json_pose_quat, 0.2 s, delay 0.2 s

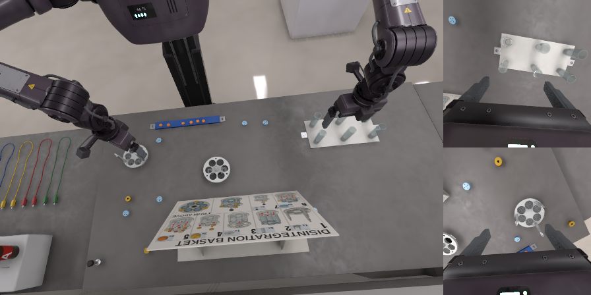R 372 -202 131, -1 0 -100, -57 -82 0, 110. L 420 499 160, 0 0 -100, 0 100 0, 110. Base. Camera 716 123 790, -40 -2 -92, 14 99 -9
{"right": {"position": [0.372, -0.202, 0.131], "rotation": [0.000, 0.954, -0.301, -0.003], "gripper": 0.110}, "left": {"position": [0.420, 0.499, 0.160], "rotation": [0.002, 0.001, 1.000, 0.000], "gripper": 0.110}, "base": [0.000, 0.000, 0.000]}

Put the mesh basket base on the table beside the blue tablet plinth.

{"right": {"position": [0.371, -0.201, 0.124], "rotation": [0.000, 0.954, -0.301, -0.002]}}
